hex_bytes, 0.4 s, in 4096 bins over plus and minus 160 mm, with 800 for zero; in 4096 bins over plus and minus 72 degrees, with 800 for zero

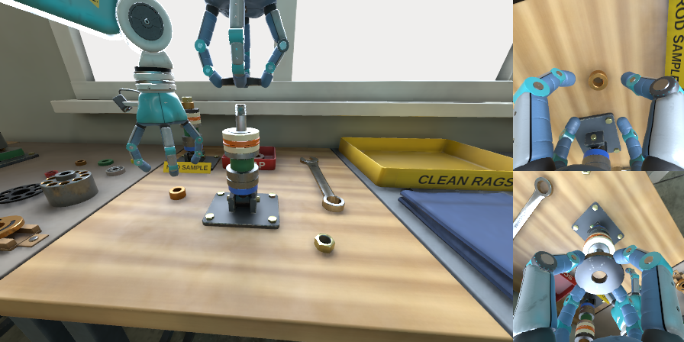R -19 -12 286, 0 100 0, -100 0 3, 49, tips 0 -30 123, 31 0 122, 0 33 123, -31 0 122. L -167 133 339, 0 100 -1, -46 1 89, 71, tips 0 42 122, 43 0 123, 0 -43 123, -43 0 123. Base. Camera 211, 0 41 91, 100 0 0

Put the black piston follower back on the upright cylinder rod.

7E0831891800800800BA980080080080080D8008008008007F980D80E7FF7FF8F28008008006E4800800800800800800800800800800800800800800800
